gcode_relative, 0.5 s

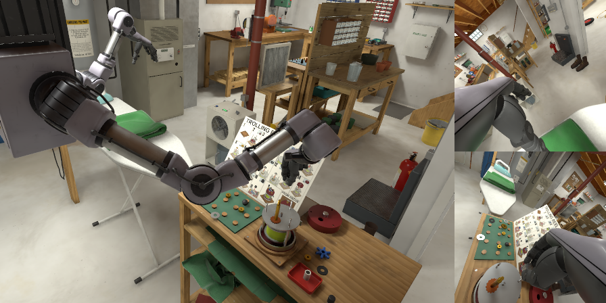R 540 -522 266, 1 1 -100, 54 84 1, 10, tips 15 34 124, 22 59 125, 5 60 125, -12 43 55, -28 40 50. L 593 425 415, 0 0 -100, -100 0 0, 96, tips 15 12 123, 26 -105 124, 5 -106 125, -16 -106 122, -40 -102 103. Base. Camera -152 -919 805, 62 60 -51, 73 -68 7

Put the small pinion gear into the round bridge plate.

T1 G91 G1 X1.3 Y1.6 Z-98.5 A0.0 B0.0 C2.5 S0.0
